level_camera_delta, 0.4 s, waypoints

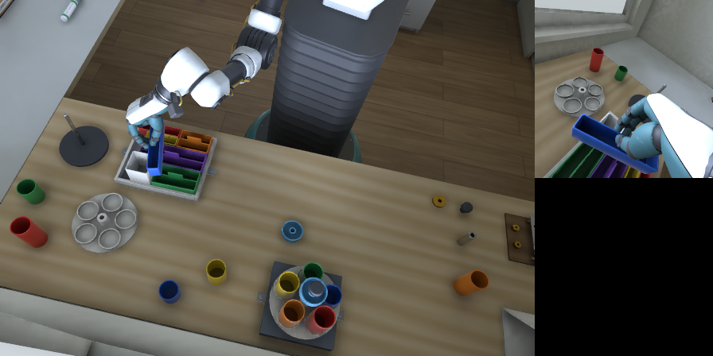R -218 824 521, 1 97 -22, -100 0 -8, 0, tips 14 40 124, 24 53 125, 6 53 125, -10 43 56, -22 42 51. Base. Camera 1737, 7 88 47, 100 -8 0

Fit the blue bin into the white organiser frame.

R500500500t501519492i498492497m500491495r500499500l501499501 B532506463
